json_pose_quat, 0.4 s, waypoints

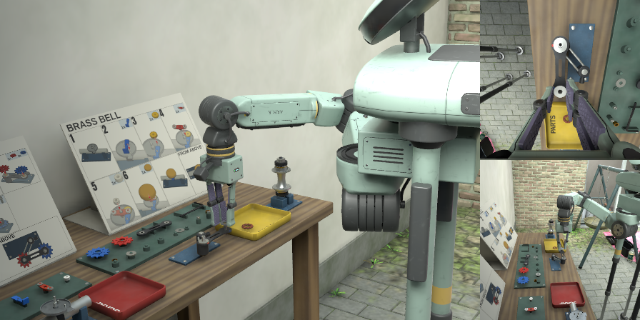R 580 -58 78, 0 0 -100, 98 -21 0, 21. Camera -90 1233 675, 41 -86 -30, -91 -42 -4
{"arm": {"position": [0.580, -0.058, 0.078], "rotation": [0.001, -0.779, -0.627, 0.001], "gripper": 0.021}}

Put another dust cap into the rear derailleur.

{"arm": {"position": [0.580, -0.059, 0.075], "gripper": 0.015}}
